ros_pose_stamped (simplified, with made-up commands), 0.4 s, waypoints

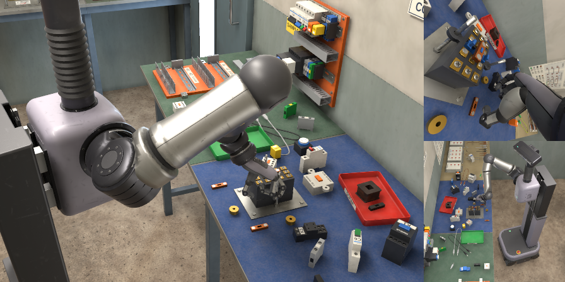R 409 -135 72, -18 -20 -96, 76 -65 0, 27, tips 13 12 93, 13 66 93, 6 36 61, -8 34 54. Base. Camera -148 -757 792, 46 70 -55, 83 -55 0
pose: {position: {x: 0.4088, y: -0.1349, z: 0.0723}, orientation: {x: 0.899, y: 0.416, z: -0.123, w: 0.055}}
gripper: {position: 0.0270}
thumb: {thumb_x: 0.0129, thumb_y: 0.0117, thumb_z: 0.0929}
index: {index_x: 0.0131, index_y: 0.0664, index_z: 0.0933}
middle: {middle_x: 0.0056, middle_y: 0.0363, middle_z: 0.0606}
ring: {ring_x: -0.0084, ring_y: 0.0337, ring_z: 0.0539}
base: {forward: 0.0000, left: 0.0000, turn_left: 0.000}

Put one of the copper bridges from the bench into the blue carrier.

pose: {position: {x: 0.3861, y: -0.1570, z: 0.0330}, orientation: {x: 0.780, y: 0.594, z: -0.158, w: 0.122}}
gripper: {position: 0.0319}
thumb: {thumb_x: 0.0129, thumb_y: 0.0085, thumb_z: 0.0911}
index: {index_x: 0.0130, index_y: 0.0698, index_z: 0.0916}
middle: {middle_x: 0.0055, middle_y: 0.0363, middle_z: 0.0623}
ring: {ring_x: -0.0084, ring_y: 0.0337, ring_z: 0.0554}
base: {forward: 0.0000, left: 0.0001, turn_left: 0.000}
